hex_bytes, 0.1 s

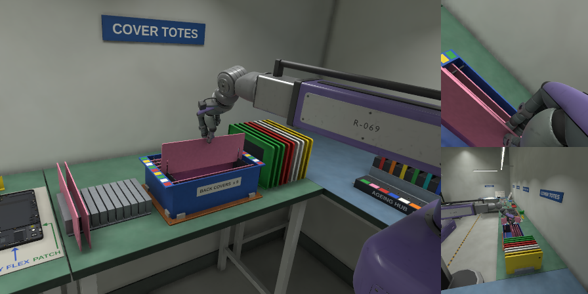R -10 342 887, 9 99 6, -55 0 83, 0, tips 14 40 121, 23 53 121, 7 54 122, -7 29 65, -16 31 57. Base. Camera 539, 3 38 92, 100 -9 0

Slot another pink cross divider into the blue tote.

810801842800800800FFF800800800800800800800800800800800800800800800800800800
